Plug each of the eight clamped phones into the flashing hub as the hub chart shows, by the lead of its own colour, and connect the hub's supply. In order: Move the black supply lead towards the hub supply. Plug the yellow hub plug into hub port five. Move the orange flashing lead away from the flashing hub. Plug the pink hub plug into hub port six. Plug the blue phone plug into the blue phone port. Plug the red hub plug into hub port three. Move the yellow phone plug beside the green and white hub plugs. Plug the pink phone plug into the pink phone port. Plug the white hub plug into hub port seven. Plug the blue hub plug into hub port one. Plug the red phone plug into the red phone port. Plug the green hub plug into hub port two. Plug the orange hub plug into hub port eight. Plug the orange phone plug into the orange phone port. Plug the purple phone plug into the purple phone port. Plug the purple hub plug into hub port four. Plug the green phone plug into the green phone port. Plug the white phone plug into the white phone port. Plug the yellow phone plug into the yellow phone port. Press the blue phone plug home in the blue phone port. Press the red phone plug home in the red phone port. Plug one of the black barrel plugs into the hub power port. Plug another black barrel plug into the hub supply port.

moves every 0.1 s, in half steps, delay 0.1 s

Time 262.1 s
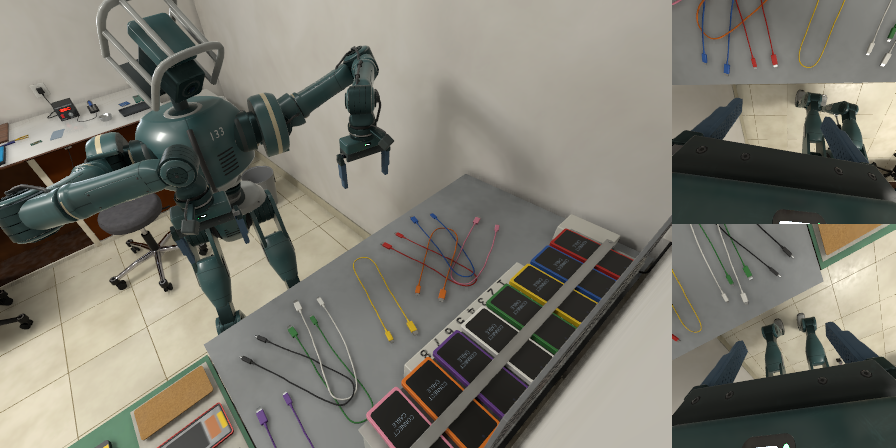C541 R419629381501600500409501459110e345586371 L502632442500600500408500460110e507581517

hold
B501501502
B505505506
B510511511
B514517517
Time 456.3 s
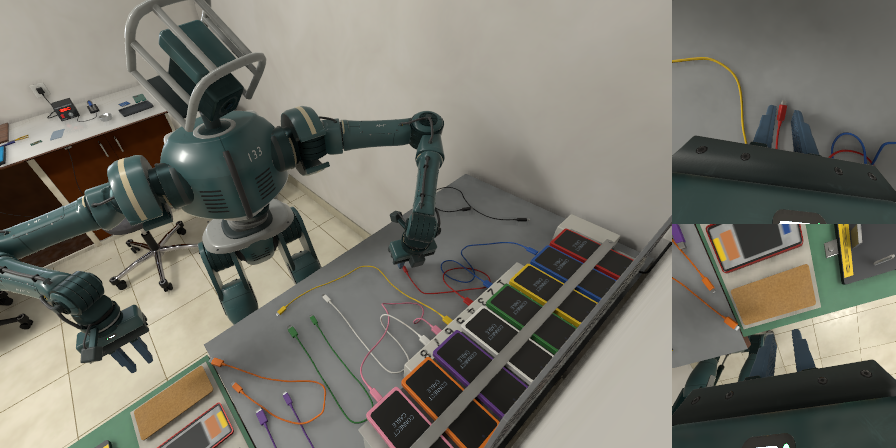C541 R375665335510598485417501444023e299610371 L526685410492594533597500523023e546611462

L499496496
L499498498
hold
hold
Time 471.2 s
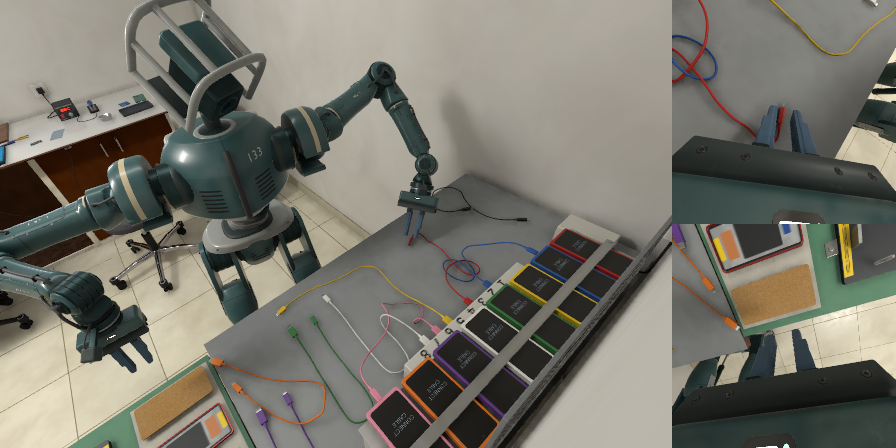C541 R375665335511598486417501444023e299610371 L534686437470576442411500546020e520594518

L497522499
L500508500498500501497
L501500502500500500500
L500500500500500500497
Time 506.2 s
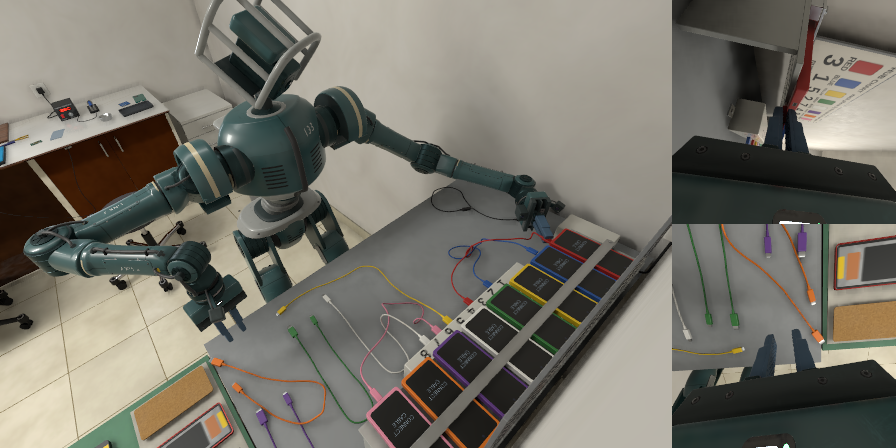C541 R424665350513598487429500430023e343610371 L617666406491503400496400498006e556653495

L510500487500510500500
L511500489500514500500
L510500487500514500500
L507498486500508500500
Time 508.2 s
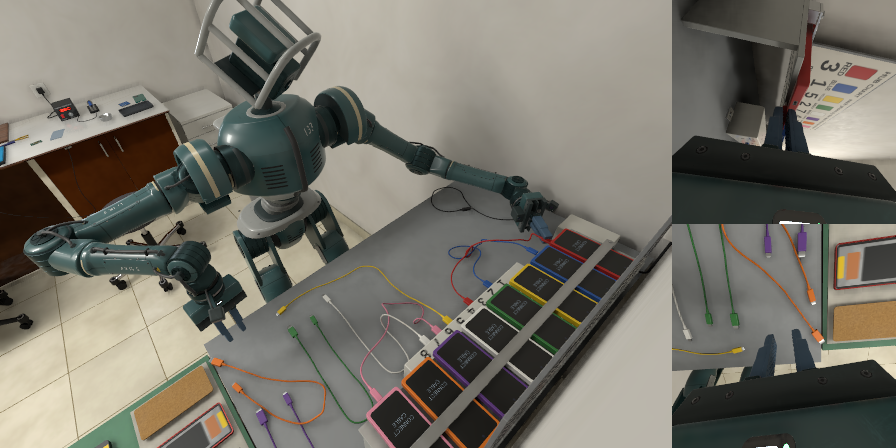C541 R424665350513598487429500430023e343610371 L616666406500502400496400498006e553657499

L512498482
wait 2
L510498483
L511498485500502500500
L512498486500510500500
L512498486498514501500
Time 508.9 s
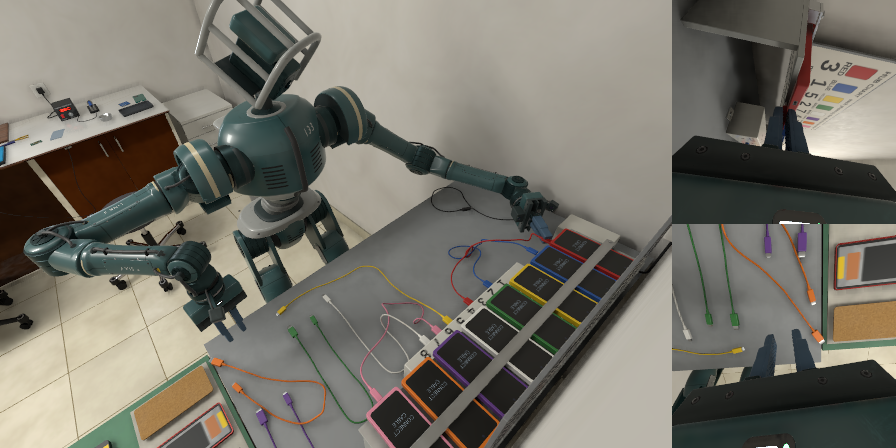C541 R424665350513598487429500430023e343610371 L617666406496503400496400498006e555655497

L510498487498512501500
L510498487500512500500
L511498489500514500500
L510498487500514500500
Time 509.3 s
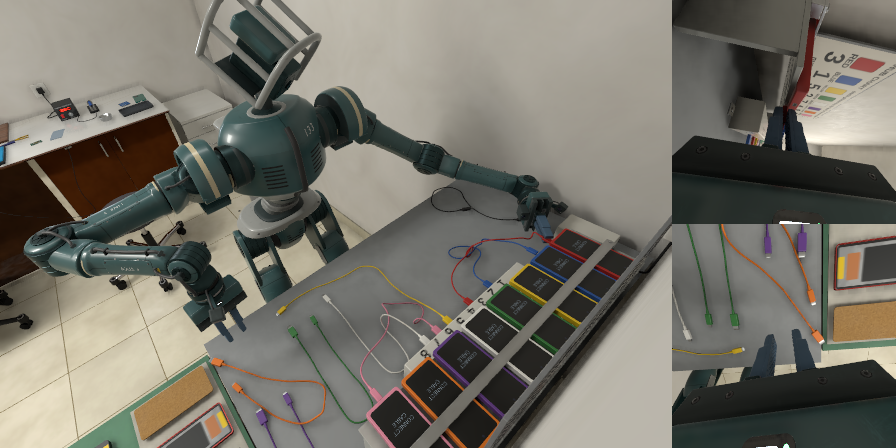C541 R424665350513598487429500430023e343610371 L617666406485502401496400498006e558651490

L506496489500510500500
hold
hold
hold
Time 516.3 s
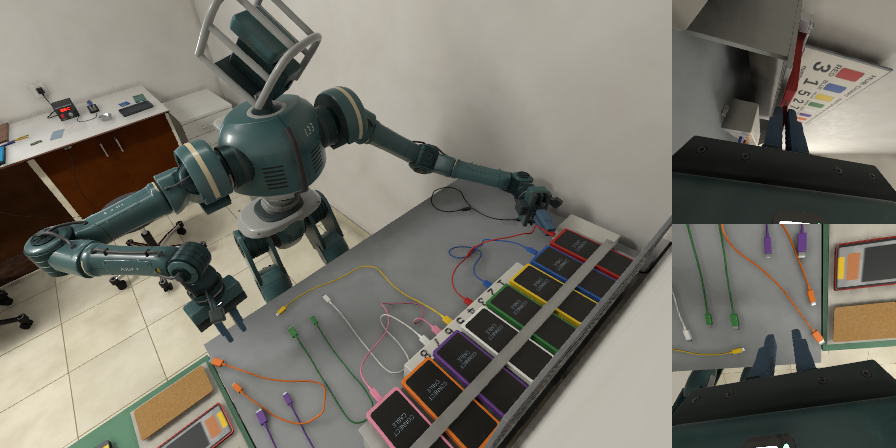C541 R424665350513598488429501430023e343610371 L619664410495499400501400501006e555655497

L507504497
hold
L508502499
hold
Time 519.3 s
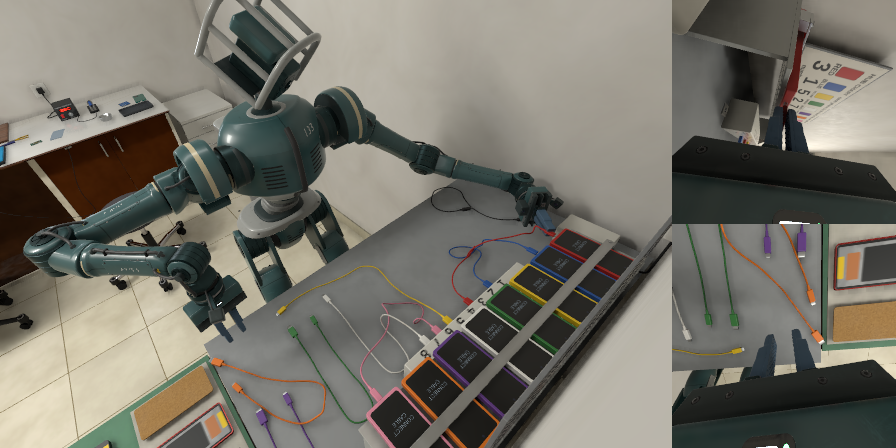C541 R424665350513598488429501430023e343610371 L619664410494498400501400502006e555654496

L508506499
L507506497502496504500
L506504498
L505504496499496503500
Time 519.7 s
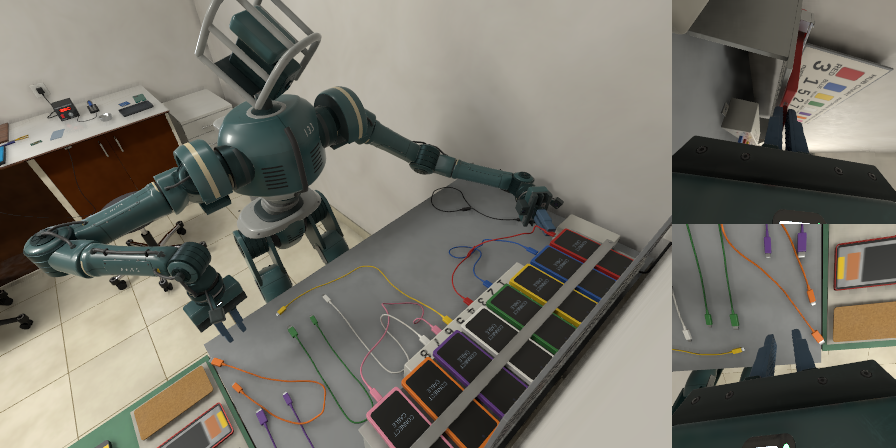C541 R424665350513598488429501430023e343610371 L619664410494498400502400502006e555654496

hold
L507502497
L508500499
L509498501
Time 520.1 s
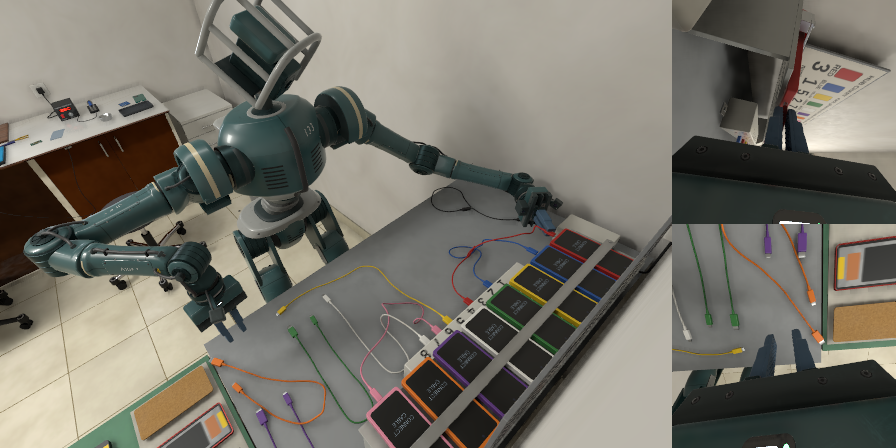C541 R424665350513598488429501430023e343610371 L619664410494497400503400503006e555655496

L511496500
L510494498
L511492500
L511490500498496501500
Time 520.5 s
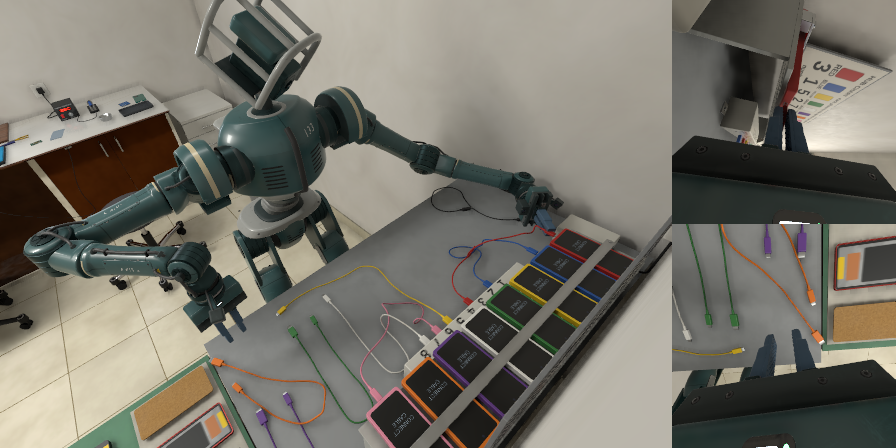C541 R424665350513598488429501430023e343610371 L619663410493498400503400502006e555654496

L508488499
L508486499
hold
L507484497
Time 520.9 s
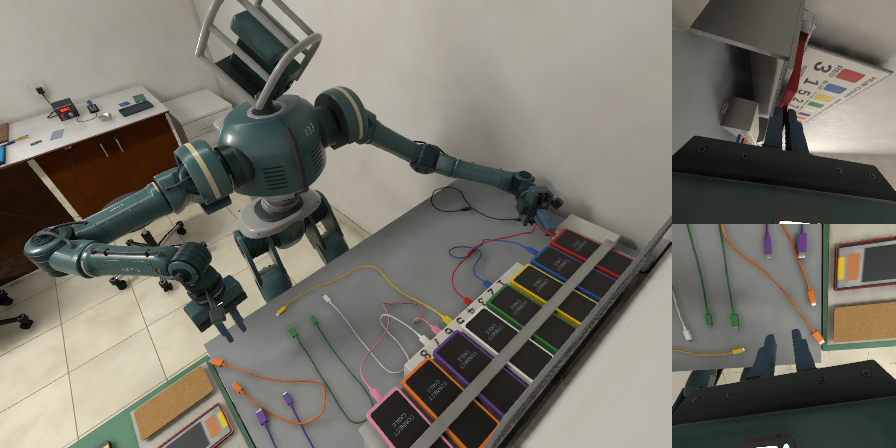C541 R424665350513598488429501430023e343610371 L619663410493499400504400501006e555654497

L505482496
hold
L504486494497496497500
L502488495498496494500
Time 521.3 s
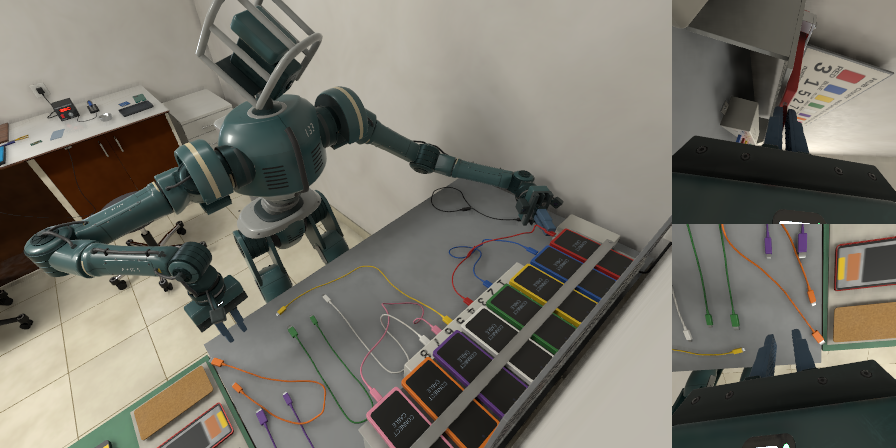C541 R424665350513598488429500430023e343610371 L619663410494500400504400500006e555655497

L502492495497498493500
L504496494499500494500
L504498494499500494500
L502500495500498496500
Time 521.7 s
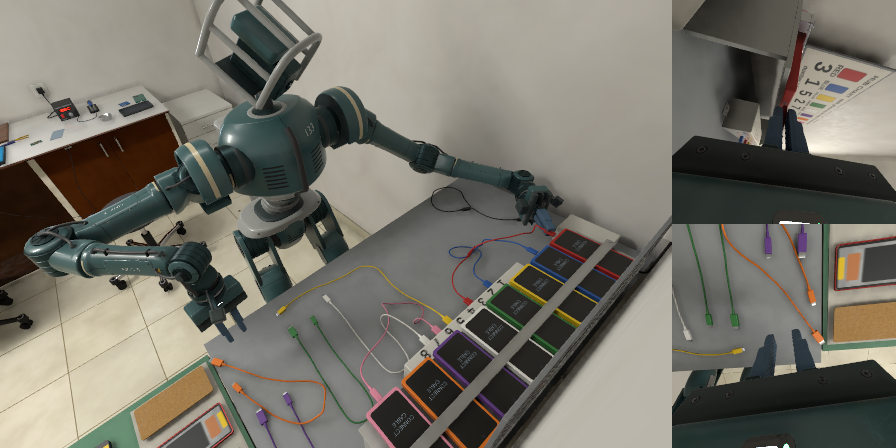C541 R424665350513598488429500430023e343610371 L619663410494501400500400499006e555654497

L502502495
L502502495501498497500
L501502493
hold
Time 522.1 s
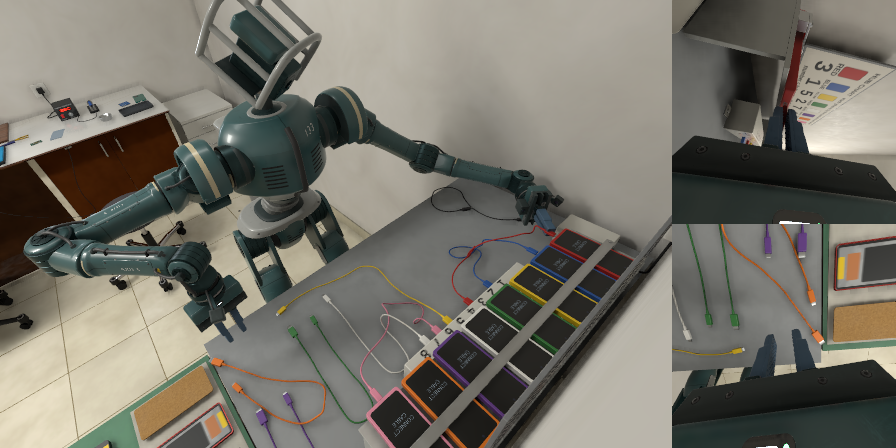C541 R424665350513598488429501430023e343610371 L619663410495502400498400498006e555655498

L501504493
L501506493
L499506492
L499508492
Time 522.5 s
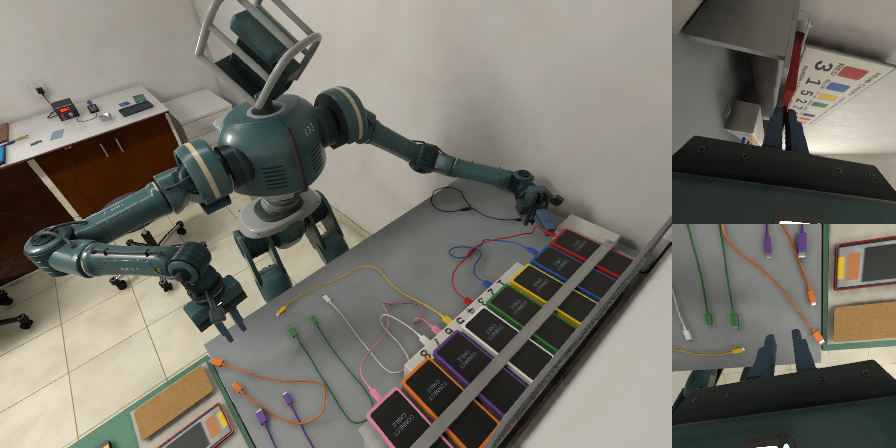C541 R424665350513598488429501430023e343610371 L619663410495501400497400499006e555655498

L499512492
hold
L498516490
L499518492
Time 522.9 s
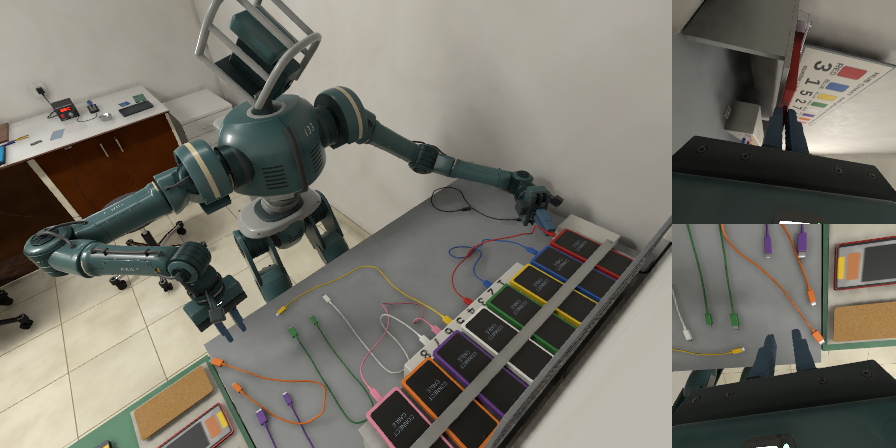C541 R424665350513598488429501430023e343610371 L619664410496500400497400500006e555655497

L499520492
hold
L499518492504500505500
L501514493503500507500
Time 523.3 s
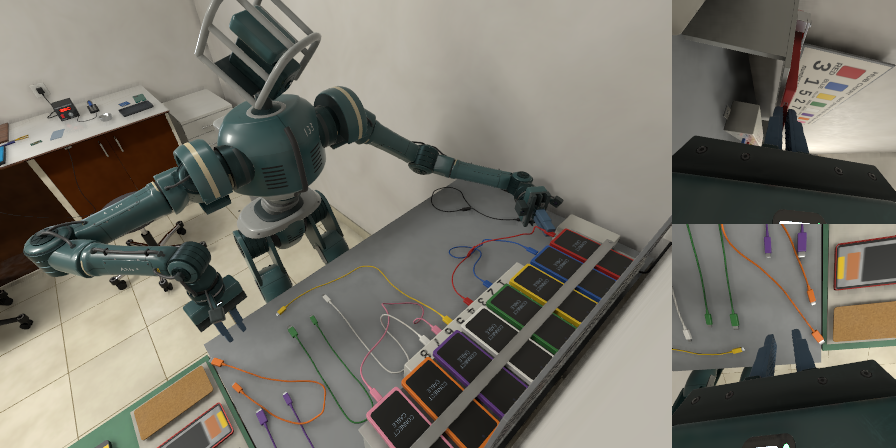C541 R424665350513598488429501430023e343610371 L619664410496499400497400501006e554655497

L501510493501500508500
L502506495501500506500
L502502495501500506500
L504500494501500506500
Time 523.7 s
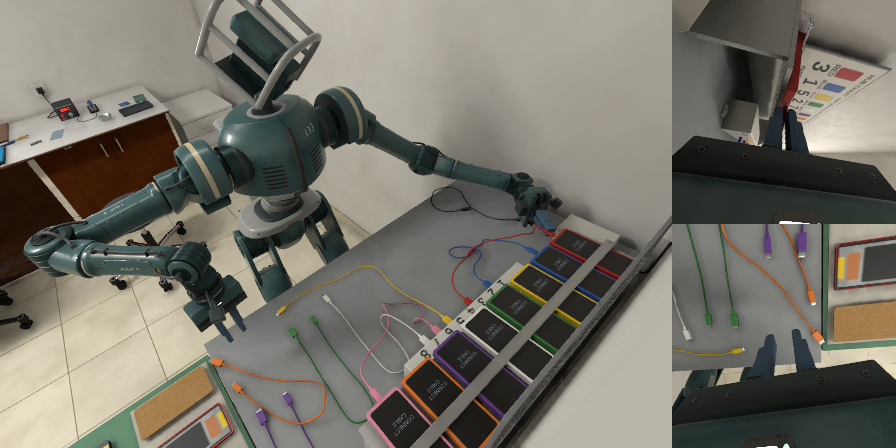C541 R424665350513598488429501430023e343610371 L619664410495497400502400503006e555655496

L504498494
L502498495499498503500
hold
L505498496
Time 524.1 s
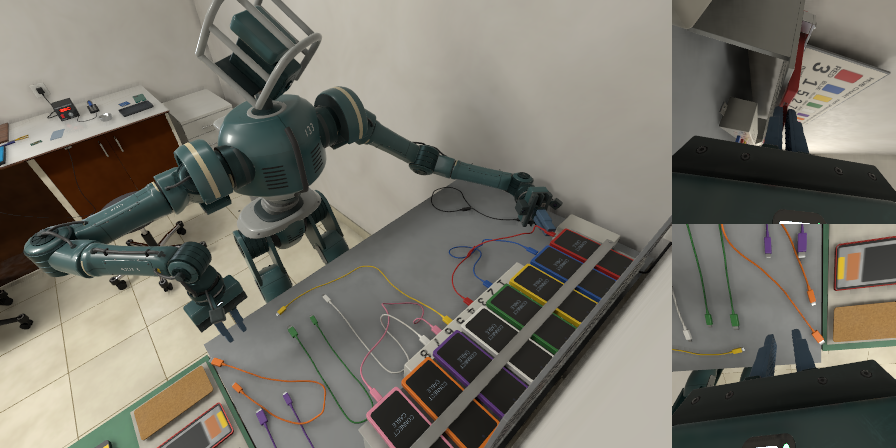C541 R424665350513598488429500430023e343610371 L619664410495497400504400503006e555655496

L505500496
hold
L507500497
L508502499
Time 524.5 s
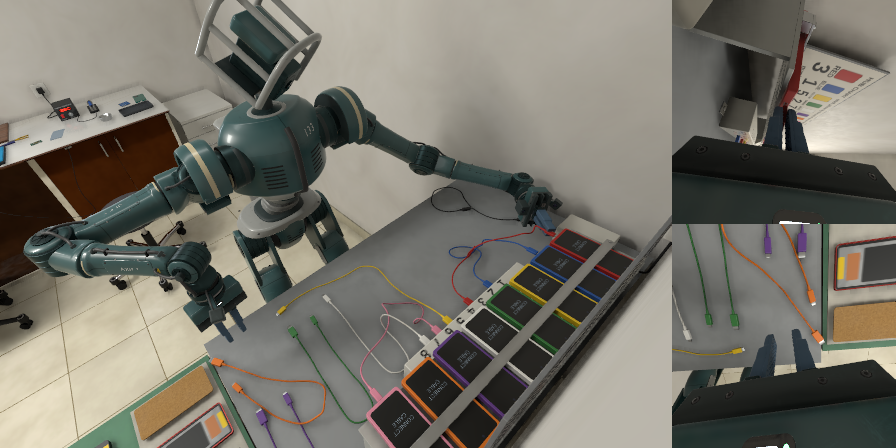C541 R424665350513598488429501430023e343610371 L619664410494497400504400503006e555655496

L509502501
L512502502
L514502503
L517502504
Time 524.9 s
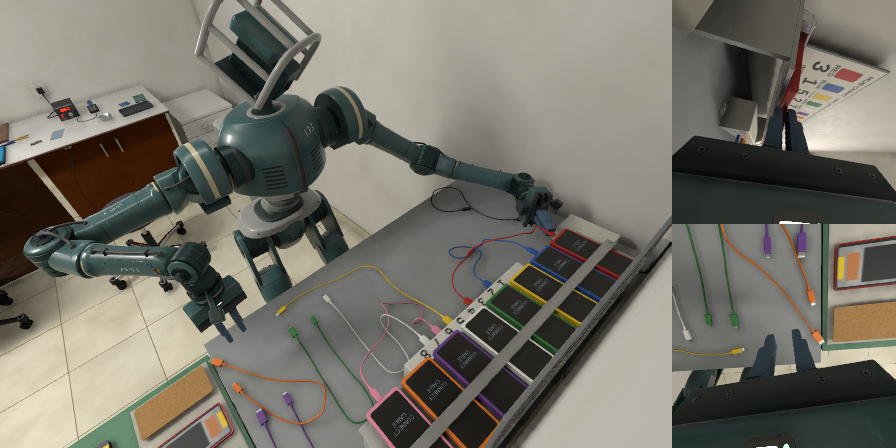C541 R424665350513598488429501430023e343610371 L619664410493497400504400503006e555655495

L511502500
L508502499
L507502497
hold
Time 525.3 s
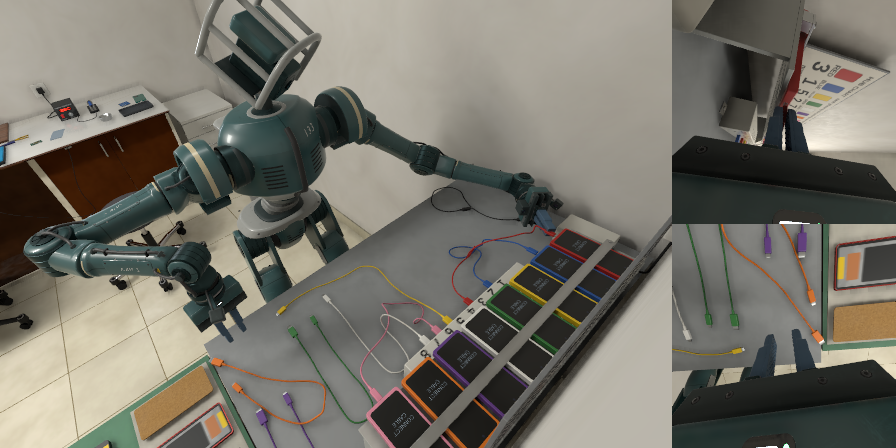C541 R424665350513598488429501430023e343610371 L619664410494497400504400503006e555655495

L506502498
hold
L509500501
L512500502
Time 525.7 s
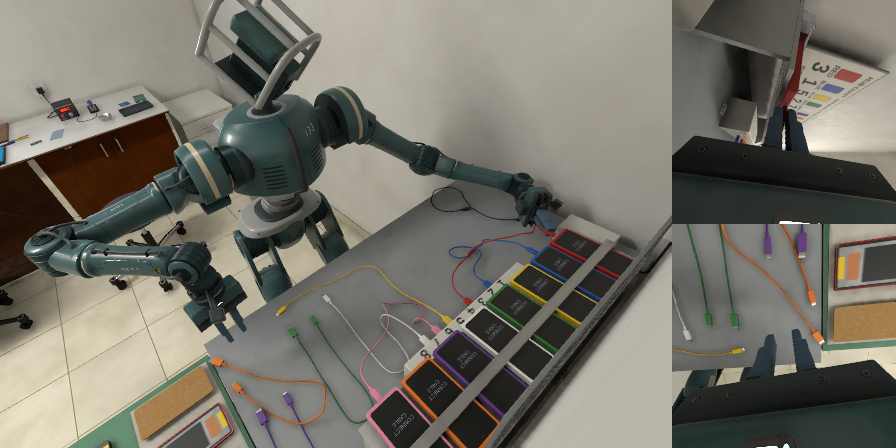C541 R424665350513598488429501430023e343610371 L619664410494497400504400503006e555655495

L514500503
L517498504
L518496506
L514498503
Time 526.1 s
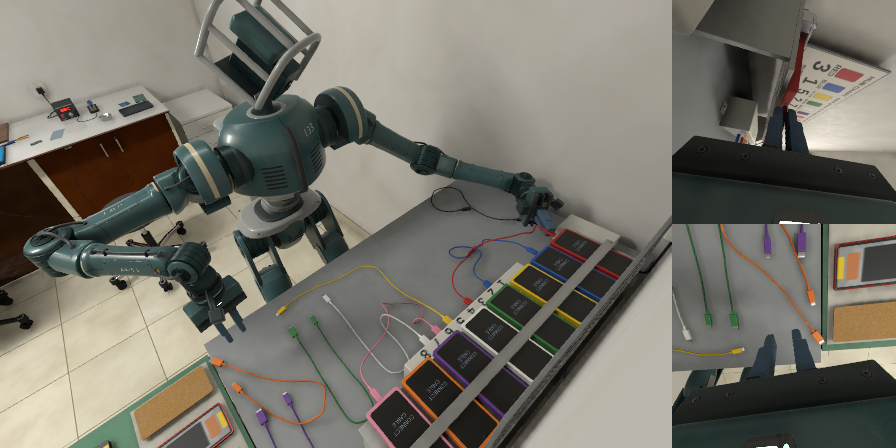C541 R424665350513598488429501430023e343610371 L619663410492497400504400503006e555654494

L510500498
L508500499
L508500499
L506502498
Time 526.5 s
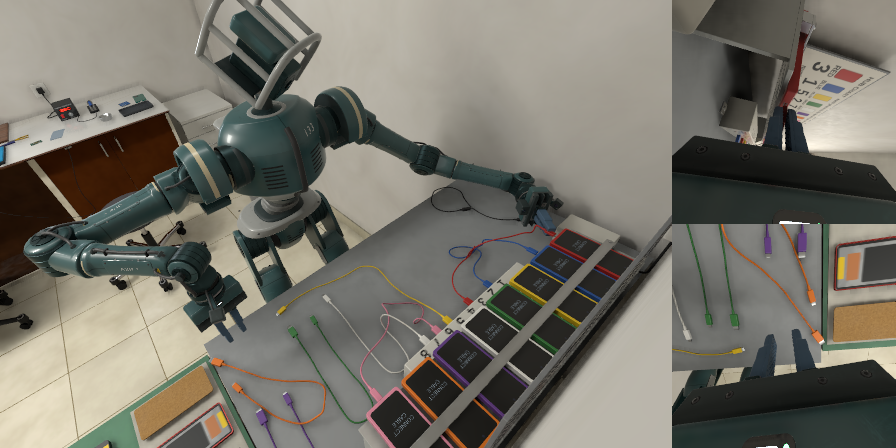C541 R424665350513598488429501430023e343610371 L619663410494497400504400503006e555655495

L507500497
L508498499
L511496500
L512494502
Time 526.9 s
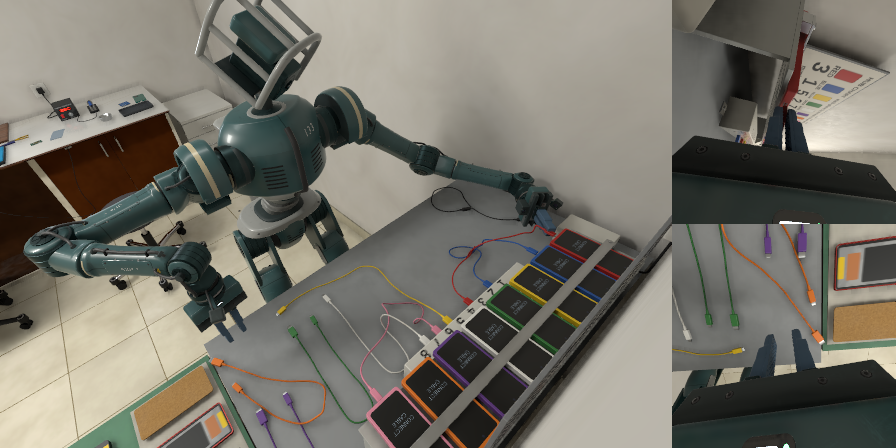C541 R424665350513598488429501430023e343610371 L619663410494497400504400503006e555655495

L514492503499496498500
L514490503
L514488503
L514486503
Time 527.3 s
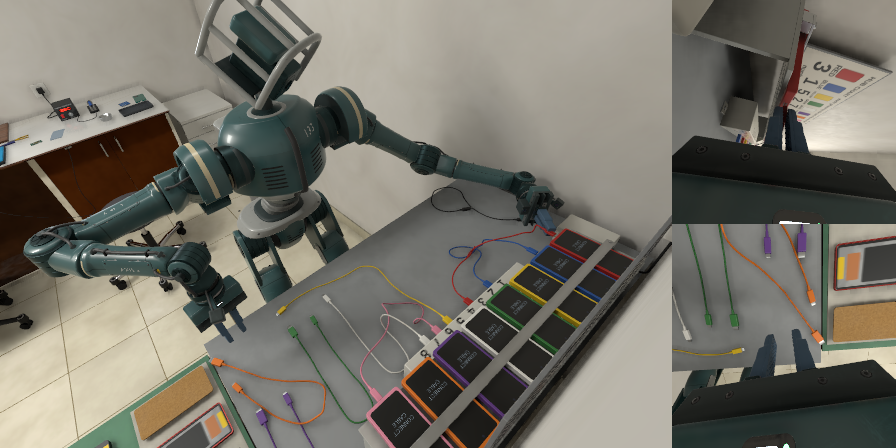C541 R424665350513598488429501430023e343610371 L620663410493498400504400501006e555654495

L513486501497494499500
L511490500498494496500
L508492499498494494500
L507496497498494494500
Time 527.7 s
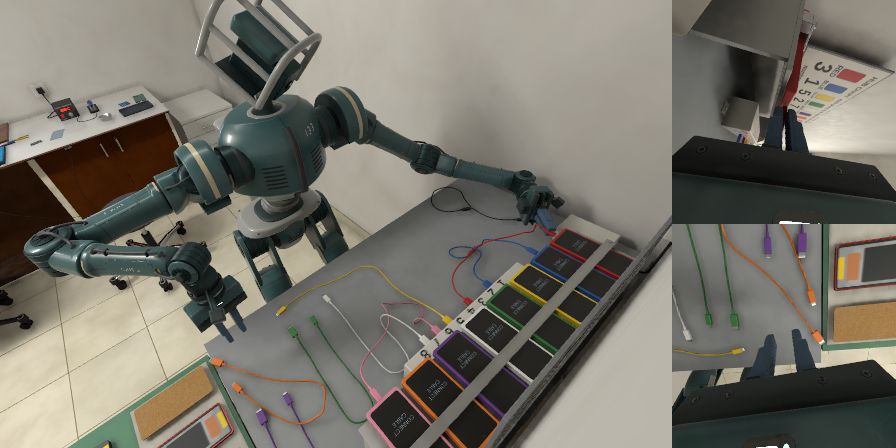C541 R424665350513598488429501430023e343610371 L620663410493500400503400500006e555654496

L505498496500494496500
L505500496500496496500
L502502495
L502502495501498497500
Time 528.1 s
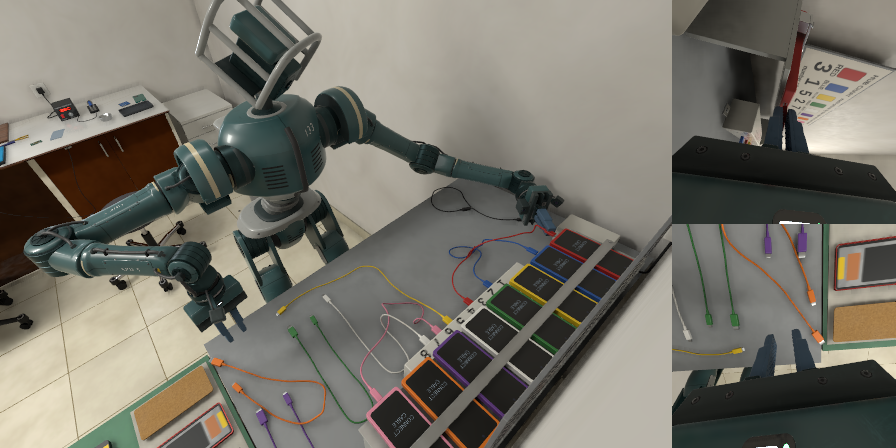C541 R424665350513598488429501430023e343610371 L619663410494500400500400500006e555655497

L501502493
hold
L501500493
hold
L499500492
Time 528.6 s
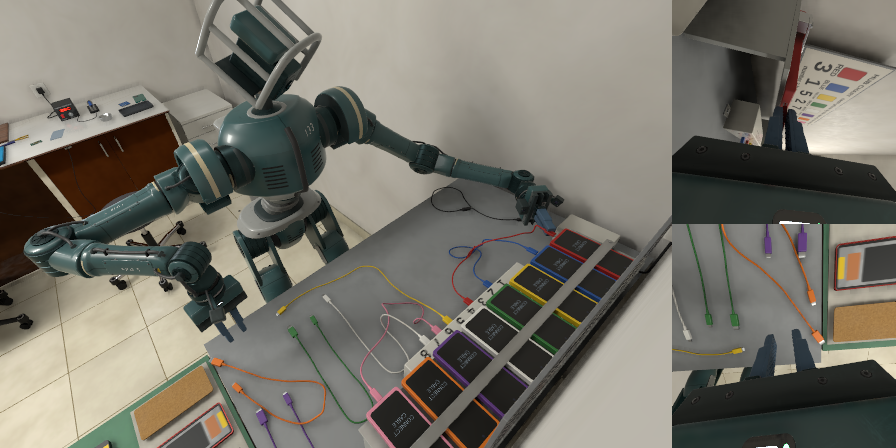C541 R424665350513598488429500430023e343610371 L619663410495501400499400499006e555655497

L498500490
L496498491
L495498489
L495498487
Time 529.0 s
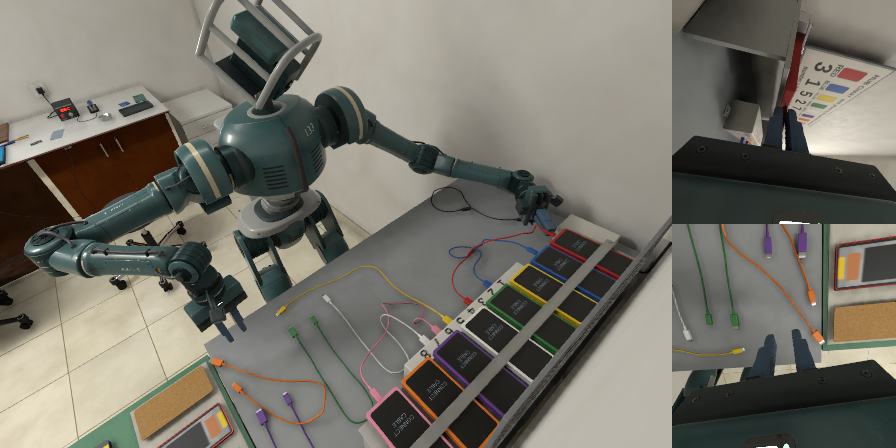C541 R424665350513598488429500430023e343610371 L619663410496501400499400499006e554655498

L495498489
L499498492
hold
L499500494
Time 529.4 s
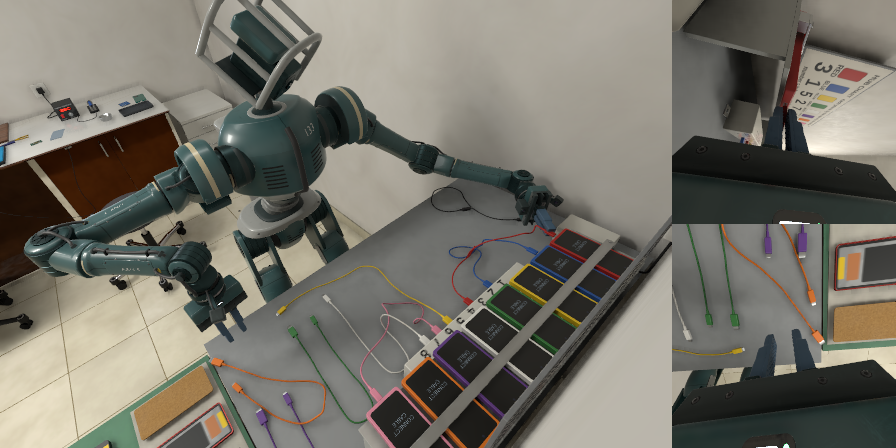C541 R424665350513598488429500430023e343610371 L619663410495501400499400499006e554655498

L499500492499500498500
hold
L498500490
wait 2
L498500490
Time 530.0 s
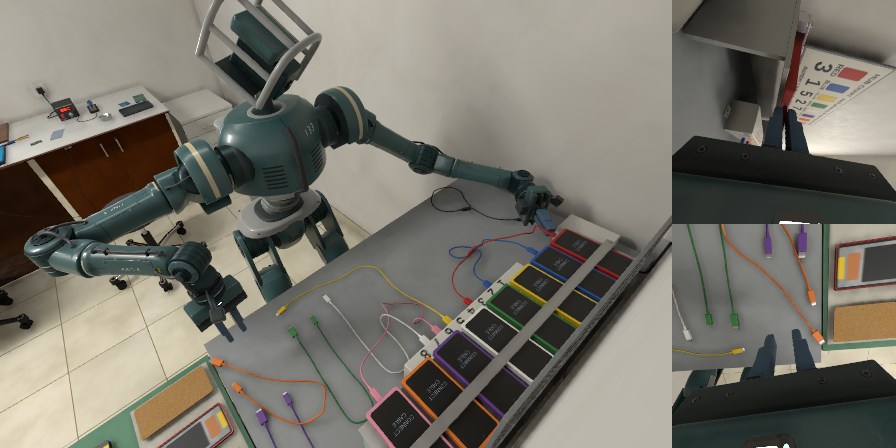C541 R424665350513598488429500430023e343610371 L619663410496501400498400499006e554655497

L499500487
L500500485
L502500484
hold
L502500484
